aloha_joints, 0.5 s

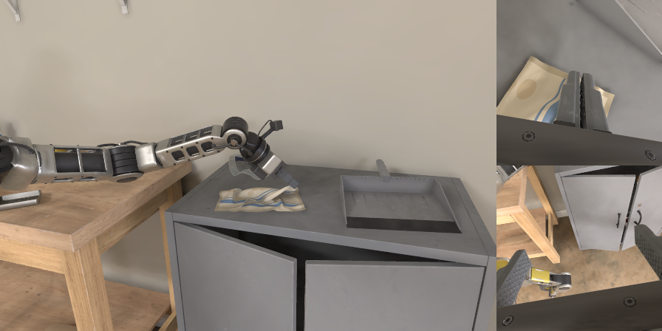R joints 86 36 -31 108 -61 89 -9, 340 -59 1235, 0 83 -56, 100 4 5, 110. L joints 41 67 -17 70 -135 65 26, 532 657 959, 57 42 -70, 59 -81 0, 2. Torso joints 360. Camera 728 -205 1306, -33 89 -32, 94 33 -3
[0.709, 1.165, -0.305, 1.222, -2.353, 1.137, 0.446, 0.02, 1.504, 0.630, -0.538, 1.887, -1.073, 1.549, -0.152, 1.00, 0.360]

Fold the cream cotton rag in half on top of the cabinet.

[0.806, 1.215, -0.293, 1.234, -2.307, 1.244, 0.384, 0.04, 1.504, 0.629, -0.538, 1.885, -1.073, 1.549, -0.153, 1.00, 0.360]
